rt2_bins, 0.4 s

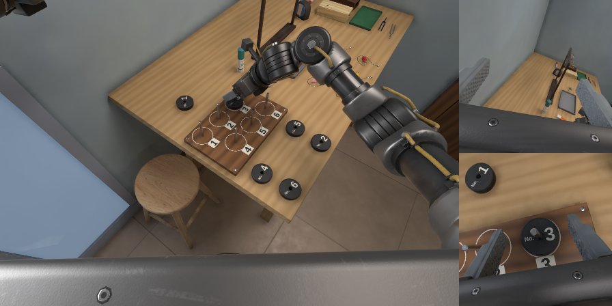R 667 -33 81, 40 48 -78, 77 -64 0, 78. L 575 250 458, 92 -39 -7, -38 -92 6, 110. Camera 119 0 606, 51 -1 -86, -2 -100 0

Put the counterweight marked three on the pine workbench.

0 128 128 126 128 128 128 74 128 128 128 128 128 128 0
